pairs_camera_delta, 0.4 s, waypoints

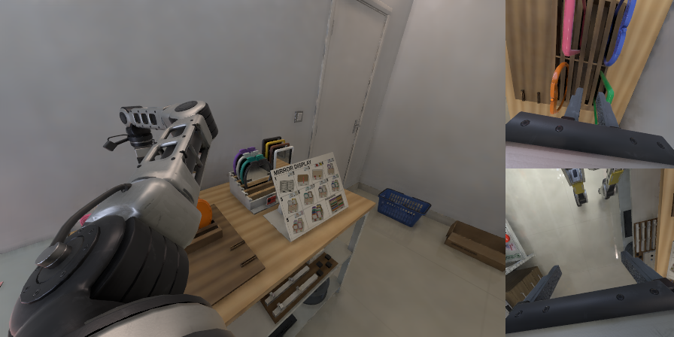R 295 152 49, 0 91 42, -57 -35 74, 110. L -367 28 612, 0 91 42, -54 -35 76, 26. Base. Head 55 25. Camera 563, 0 -91 -42

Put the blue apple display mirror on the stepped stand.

R: position x=-1 y=+0 z=+0 | L: position x=-134 y=+22 z=-29 rotation rx=+0.3 ry=-1.9 rz=-1.0 grip=-4 | base forward=+0 left=+0 turn_left=+0.0
